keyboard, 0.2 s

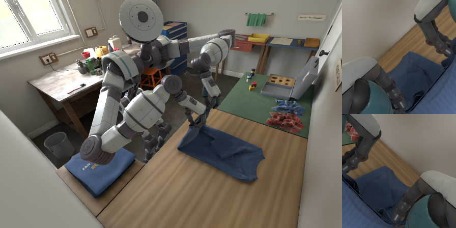R 78 572 616, -5 100 2, 94 5 -35, 2, tips 22 47 152, 30 68 154, 6 70 154. L 179 574 755, -4 100 5, -59 -6 80, 0, tips 22 -49 152, 30 -66 154, 6 -66 154. Base. Camera 797, -5 63 77, 100 8 0

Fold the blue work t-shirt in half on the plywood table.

R> d26 f10 s19 q1 x2 L> d25 f9 s19 e1 index 0 1 0
